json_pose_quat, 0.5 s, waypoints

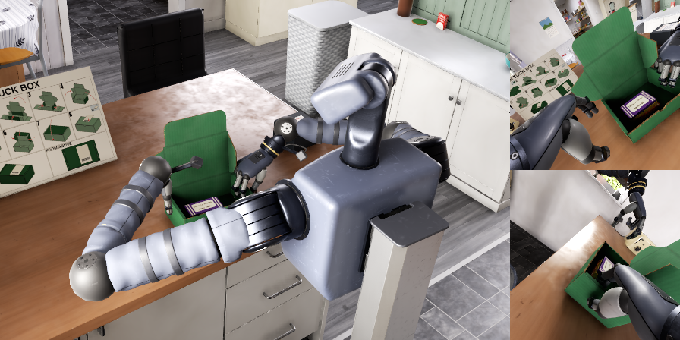R 505 -43 996, 2 15 -99, -6 99 15, 6, tips 16 41 124, 24 63 125, 6 61 124, -10 43 56, -22 42 51. L 491 222 1088, 5 -20 -98, -97 21 -9, 65, tips 15 -7 125, 24 -86 125, 6 -86 125, -10 -40 66, -22 -39 60. Base. Camera -736 804 2129, 67 -47 -57, -54 -84 6
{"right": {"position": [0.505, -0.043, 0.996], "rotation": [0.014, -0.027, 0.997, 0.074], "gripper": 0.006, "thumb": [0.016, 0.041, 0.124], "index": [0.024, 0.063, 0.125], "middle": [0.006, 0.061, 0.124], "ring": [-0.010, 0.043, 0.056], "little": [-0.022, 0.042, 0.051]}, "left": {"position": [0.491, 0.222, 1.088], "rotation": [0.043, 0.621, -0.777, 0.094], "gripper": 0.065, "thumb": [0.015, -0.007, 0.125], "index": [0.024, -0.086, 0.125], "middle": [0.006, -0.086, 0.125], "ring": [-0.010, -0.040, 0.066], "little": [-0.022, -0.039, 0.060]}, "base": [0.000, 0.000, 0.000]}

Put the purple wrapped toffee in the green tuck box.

{"right": {"position": [0.510, -0.070, 0.996], "rotation": [0.010, -0.042, 0.996, 0.075], "gripper": 0.000, "thumb": [0.016, 0.047, 0.122], "index": [0.023, 0.058, 0.124], "middle": [0.006, 0.060, 0.124]}, "left": {"position": [0.477, 0.212, 1.110], "rotation": [0.250, 0.641, -0.674, 0.268], "index": [0.024, -0.087, 0.125], "middle": [0.006, -0.087, 0.125], "ring": [-0.010, -0.040, 0.065]}}
